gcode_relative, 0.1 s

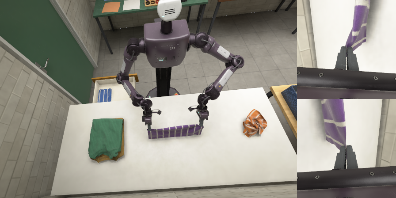R 564 -169 954, 64 0 -77, 77 0 64, 2. L 557 224 954, 63 0 -78, -78 -1 -63, 2. Base. Camera 845 -99 2014, -45 -6 -89, 5 100 -9

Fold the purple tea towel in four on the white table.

T1 G91 G1 X-10.4 Y-0.3 Z-5.3 A0.1 B0.4 C0.0 S0.0
T2 G91 G1 X-10.3 Y-0.3 Z-5.3 A-0.1 B0.3 C0.0 S0.0
